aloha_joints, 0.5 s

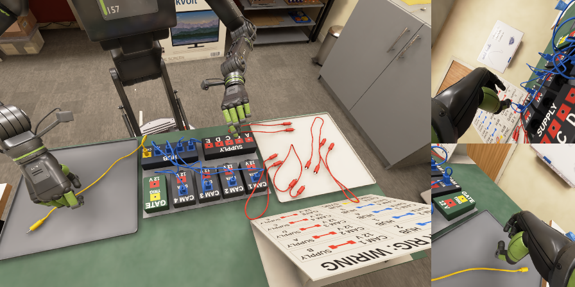R joints 22 61 -34 111 44 -55 38, 484 -295 99, 5 12 -99, 100 7 6, 13, tips 18 27 107, 17 67 108, 7 43 74, -10 40 66, -21 39 59. L joints 10 41 -32 118 -4 -24 18, 518 149 159, 76 -6 -65, -49 61 -63, 12, tips 15 -27 124, 15 -66 125, 6 -43 74, -10 -41 66, -21 -39 59. Torso joints 432. Base. Camera 800 -89 625, -48 29 -82, 45 89 5
[0.168, 0.722, -0.550, 2.056, -0.064, -0.426, 0.317, 0.13, 0.015, -0.027, 0.124, 0.015, -0.066, 0.125, 0.006, -0.043, 0.074, -0.010, -0.041, 0.066, -0.021, -0.039, 0.059, 0.389, 1.058, -0.588, 1.933, 0.772, -0.957, 0.655, 0.14, 0.018, 0.027, 0.107, 0.017, 0.067, 0.108, 0.007, 0.043, 0.074, -0.010, 0.040, 0.066, -0.021, 0.039, 0.059, 0.432, 0.000, 0.000, 0.000]

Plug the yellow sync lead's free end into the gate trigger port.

[0.169, 0.721, -0.550, 2.055, -0.063, -0.426, 0.317, 0.13, 0.015, -0.027, 0.124, 0.015, -0.066, 0.125, 0.006, -0.043, 0.075, -0.010, -0.041, 0.065, -0.021, -0.039, 0.058, 0.358, 1.227, -0.637, 1.876, 0.795, -0.829, 0.327, 0.13, 0.018, 0.027, 0.107, 0.017, 0.067, 0.108, 0.007, 0.043, 0.073, -0.010, 0.040, 0.066, -0.021, 0.039, 0.059, 0.432, 0.000, 0.000, 0.000]
